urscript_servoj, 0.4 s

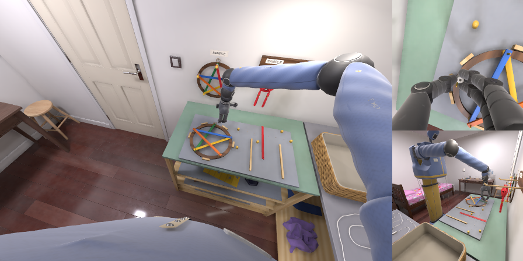R joints 88 10 -116 74 -60 -1 -39, 883 41 108, 13 3 -99, -96 -27 -13, 1, tips 0 -12 177, 15 11 178, -15 13 179. Torso joints 877. Base. Camera 132 16 886, 60 17 -78, 27 -96 0
servoj([1.5384, 0.1722, -2.0203, 1.2969, -1.0404, -0.0216, -0.6870])
rq_move(253)
set_thumb([0.000, -0.012, 0.177])
set_index([0.015, 0.011, 0.178])
set_middle([-0.015, 0.013, 0.179])
set_torso([0.877])
set_base([0.000, 0.000, 0.0000])

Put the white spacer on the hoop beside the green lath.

servoj([1.5121, 0.0391, -2.0337, 1.0924, -1.1282, 0.1492, -0.7408])
rq_move(255)
set_thumb([0.000, -0.007, 0.175])
set_index([0.015, 0.008, 0.177])
set_middle([-0.015, 0.009, 0.177])
set_base([0.000, 0.000, -0.0013])
